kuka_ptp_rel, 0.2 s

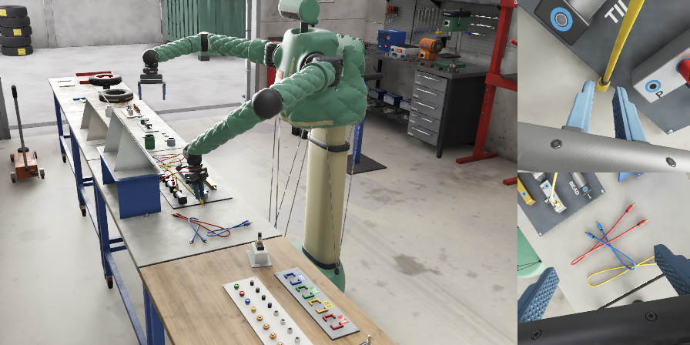R joints 94 69 -95 109 101 -72 -32, 740 -376 1188, 10 31 -95, 94 -33 -1, 110. L joints 89 37 -125 102 82 -64 11, 692 204 866, -9 14 -99, -84 -54 0, 23. Torso joints 848. Base. Camera 1396 2230 1866, -41 -83 -38, -90 43 2

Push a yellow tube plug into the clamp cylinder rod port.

R: PTP_REL {A1 0.09, A2 0.02, A3 0.06, A4 0.04, A5 0.06, A6 -0.11, A7 0.04}
L: PTP_REL {A1 -0.75, A2 -0.30, A3 -0.62, A4 -0.73, A5 -0.54, A6 0.99, A7 0.01}
SET_torso({t1 -1.4})
